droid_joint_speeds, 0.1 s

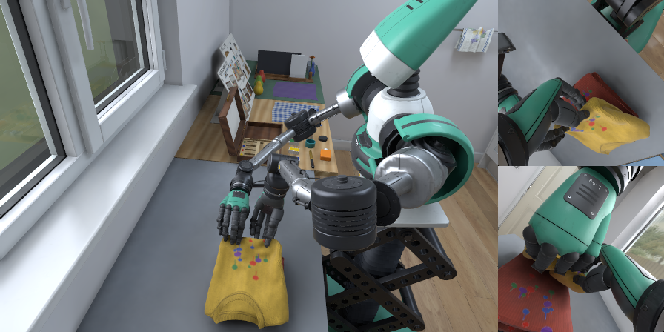R joints 56 18 -75 85 127 -27 -82, 434 203 120, 5 69 -72, -2 72 69, 2, tips 17 37 124, 22 54 127, 7 53 127, -13 48 122, -28 49 109. L joints 114 53 -122 133 74 -73 -14, 352 198 118, 17 66 -73, -1 74 67, 2, tips 18 -35 125, 24 -53 125, 7 -52 126, -13 -48 122, -27 -49 109. Torso joints 234. Base. Camera 356 834 783, 7 -83 -56, -99 -11 4

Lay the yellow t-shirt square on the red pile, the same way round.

[-0.13, 0.03, 0.07, -0.03, 0.01, -0.07, -0.14, 1.00, 0.000, 0.000, 0.000, 0.000, 0.000, 0.000, 0.000, 0.000, 0.000, 0.000, 0.000, 0.000, 0.000, 0.000, 0.000, -0.12, -0.14, -0.01, -0.05, -0.11, 0.05, 0.13, 1.00, 0.000, 0.000, 0.000, 0.000, 0.000, 0.000, 0.000, 0.000, 0.000, 0.000, 0.000, 0.000, 0.000, 0.000, 0.000, 0.000, 0.000, 0.000, 0.00]
